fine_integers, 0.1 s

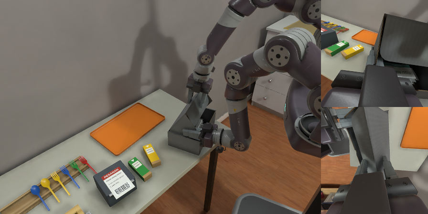R 483 -7 185, 11 5 -99, 99 3 11, 47. L 476 111 114, 98 2 -18, 2 -100 0, 6. Base. Camera 201 768 796, 41 -68 -61, -88 -48 -5
48335,-689,18469,21447,22271,1737,4676,47581,11092,11425,-24034,-188,-20034,562,0,0,0

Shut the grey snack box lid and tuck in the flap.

48330,-697,18380,21457,22283,1749,4626,47603,11070,11427,-24052,-125,-20068,543,3,9,0
